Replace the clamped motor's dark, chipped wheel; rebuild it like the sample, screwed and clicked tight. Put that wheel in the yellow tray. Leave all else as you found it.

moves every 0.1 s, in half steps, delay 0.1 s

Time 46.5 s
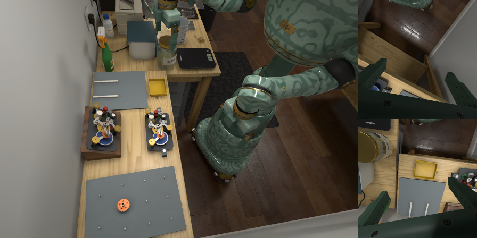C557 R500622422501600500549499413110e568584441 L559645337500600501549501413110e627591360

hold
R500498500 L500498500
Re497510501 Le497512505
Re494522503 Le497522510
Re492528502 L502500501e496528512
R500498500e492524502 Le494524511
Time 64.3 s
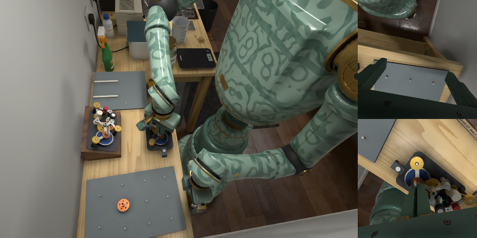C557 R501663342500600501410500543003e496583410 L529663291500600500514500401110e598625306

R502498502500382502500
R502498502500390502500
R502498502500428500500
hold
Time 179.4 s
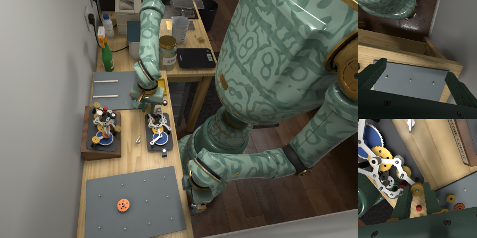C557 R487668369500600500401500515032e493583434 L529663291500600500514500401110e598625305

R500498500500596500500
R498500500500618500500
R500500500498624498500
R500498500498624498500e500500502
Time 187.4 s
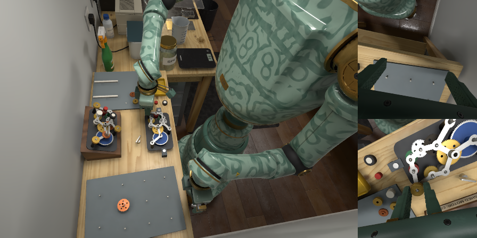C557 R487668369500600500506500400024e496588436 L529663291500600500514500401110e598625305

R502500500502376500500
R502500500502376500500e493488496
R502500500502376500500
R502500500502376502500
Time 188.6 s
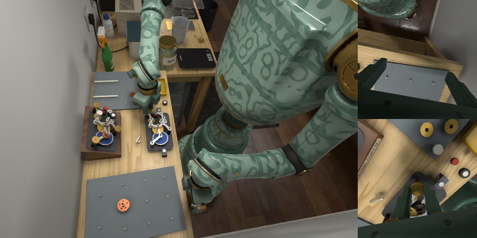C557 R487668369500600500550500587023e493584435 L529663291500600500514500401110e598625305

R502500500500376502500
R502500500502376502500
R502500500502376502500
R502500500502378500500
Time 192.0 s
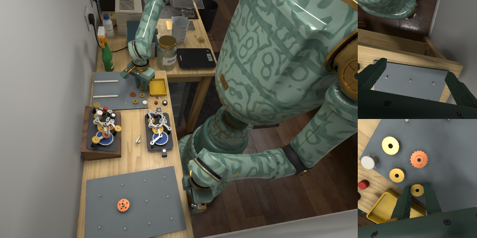C557 R477681409500600500413500550023e500583463 L529663291500600500514500401110e598625305

R500498500500500500508
hold
R500498498
R502496498500508500500
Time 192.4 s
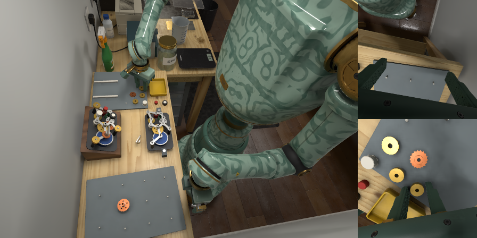C557 R477681409500600500413500550031e500583463 L529663291500600500514500401110e598625305

R503478497500550500500
R503458495500594500491
R506442483500618500500
R511434470498624500500
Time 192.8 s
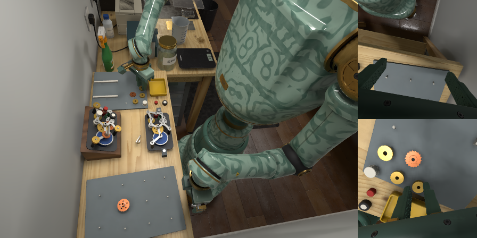C557 R477676409500600500435500576022e500581464 L529663291500600500514500401110e598625305

R517438457498626498500e484478490
R520446447498626498500
R523456440500624498500
R526462434500624498500
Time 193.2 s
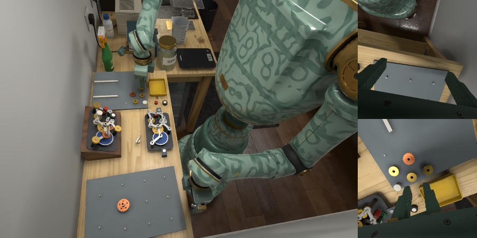C557 R480664400500600500518500598022e497577463 L529663291500600500514500401110e598625305

R527470430498626500500
R528476428498626500500
R528482426498626498500
R528488426498624498500
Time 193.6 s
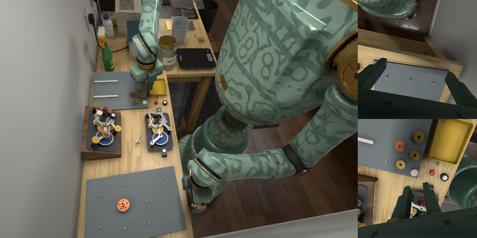C557 R485657386500600500588500547022e493578453 L529663291500600500514500401110e598625306

R530494425498626498500
R530498425498626500500
R530502427498624500500
R528508426498624498500
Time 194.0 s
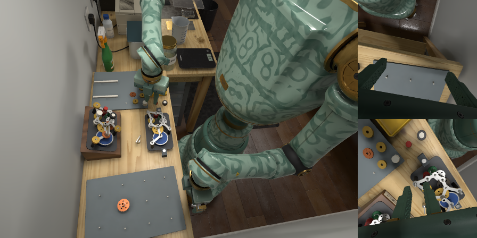C557 R491656370500600500592500460022e491579439 L529663291500600500514500401110e598625306

R528516428498626498500
R526524434498626500500
R519532451498624500500
R513532470498616500500
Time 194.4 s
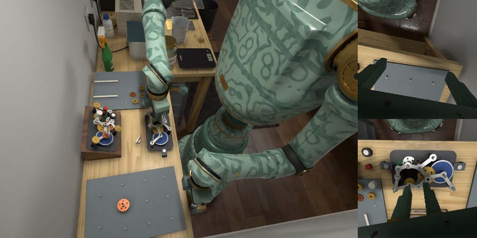C557 R497659355500600501526501404022e493583424 L529663291500600500514500401110e598625306

R505520487498576500500
hold
hold
hold
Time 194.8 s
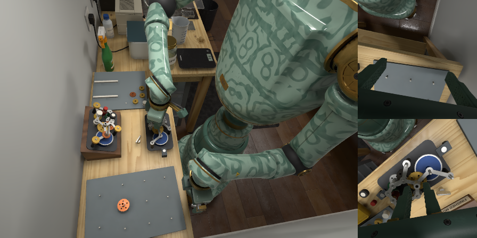C557 R498664351500600500471500404022e495586420 L529663291500600500514500401110e598625306

hold
R500508502
R502518502
R502522502
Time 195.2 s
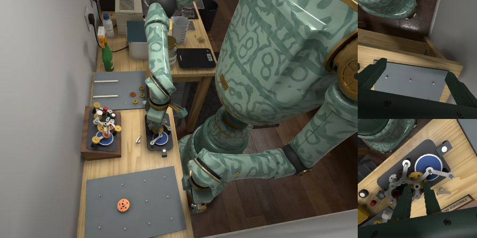C557 R498664351500600500472500404022e496586420 L529663291500600500514500401110e598625306

R502522502
R500516500
R500508500
R500502500
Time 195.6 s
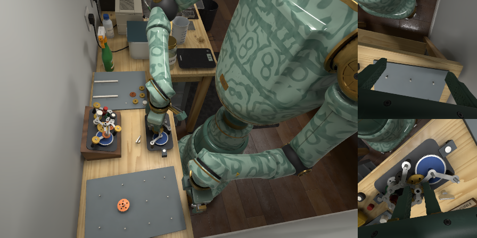C557 R498669352500600500472500404022e497589419 L529663291500600500514500401110e598625306

hold
R502500500500500500478
hold
hold
hold
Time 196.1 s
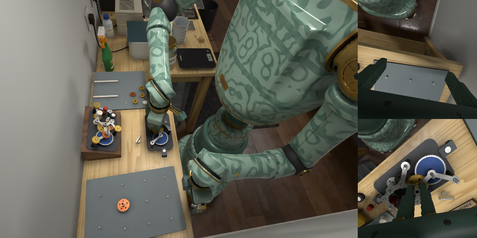C557 R498669351500600500472500404012e497589419 L529663291500600500514500401110e598625306

R500498500
R500494500
R500488500
R502482500
R500478502
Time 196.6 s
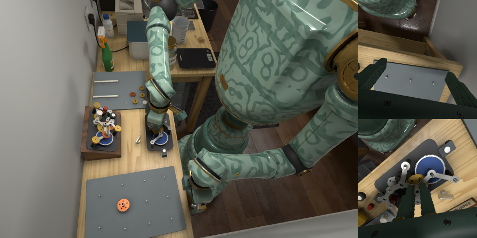C557 R498668351500600500472500404011e497589419 L529663291500600500514500401110e598625305

R500476502
R502478500
hold
R500496500
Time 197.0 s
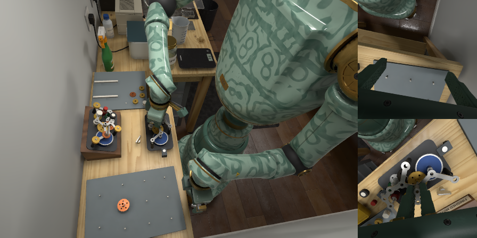C557 R498663352500600500472500404011e495586420 L529663291500600500514500401110e598625305

hold
hold
R493476515e486480516 L489492524
R483456533e476466536 L475488550500500500460
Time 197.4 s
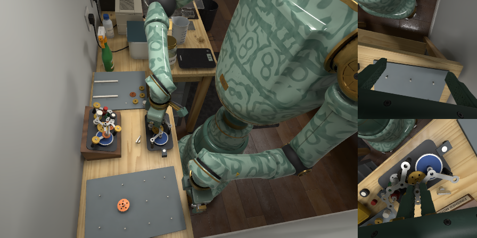C557 R498663352500600500472500404011e495586420 L529663291500600500514500401110e598625306

R465458560 L462488574500500500460
R451474584500500500500 L457494587500500500460
R445492597 L454496592500500500460
R446506599 L453496594500500500460e458496534
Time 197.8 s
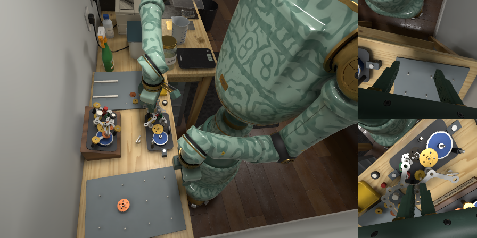C557 R490656365500600499472499404011e491580432 L521662307500600500514500401050e591626315

R446518599 L451498594500500500486e456496513
R445522597 L454500592e453494502
R445528595 L454502592e450494504
R447532595 L453502594e443490500
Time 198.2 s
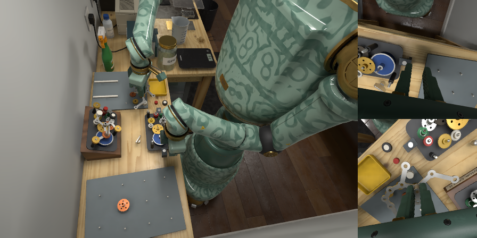C557 R479659386500600499472499404011e493579450 L511661327501600499514499401021e581625319

R449538593 L453502594e437488499
R448540591 L454500590e434484500
R451548588 L461500576e442484502
R454552582 L471500557e453484498
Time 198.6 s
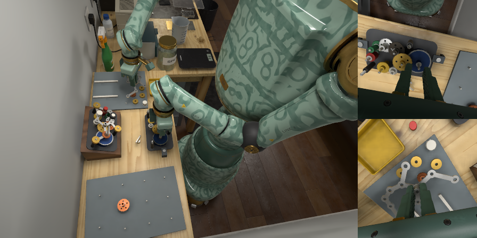C557 R468668405500600499472499404011e497579461 L501662346501600499514499401021e568622320

R466554562 L485502530
R479548539502498502500 L496500509
R491534514
R497520503
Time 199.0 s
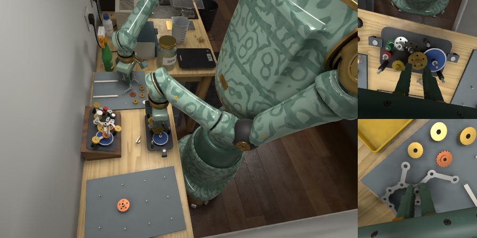C557 R462679417500600500473500404011e500583463 L499662351500600500514500401021e562620320

R500512500 L500500498
R502508498
hold
hold
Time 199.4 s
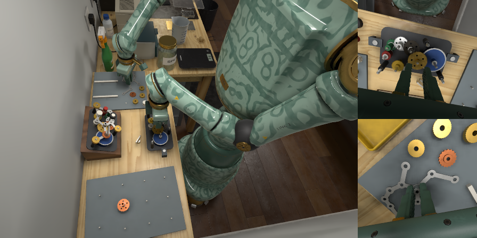C557 R461680417499600500473500404011e501585462 L499662351500600500514500401021e562620320

L500508500
L502518498
L502524500
L500526500
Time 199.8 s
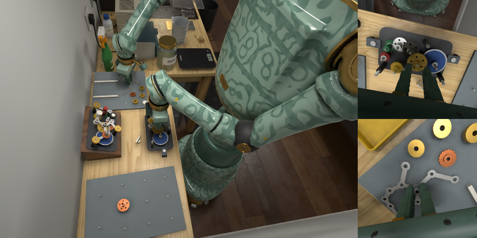C557 R461680417499600500473500404011e501585462 L499664351500600500514500401021e562620319

L498528500
L500528500
L500520500
L500510500
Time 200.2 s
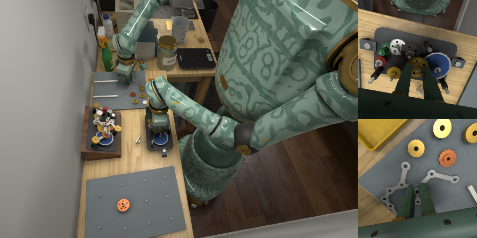C557 R461680417499600500473500404011e501585462 L499670351501600500514500401021e562620317

hold
hold
L500500500500500500479
hold
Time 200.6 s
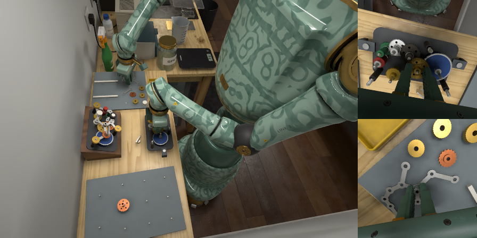C557 R461680417499600500473500404011e501585462 L499671351500600500514500401021e562620317

hold
hold
L500498500
L500492500
L500482500
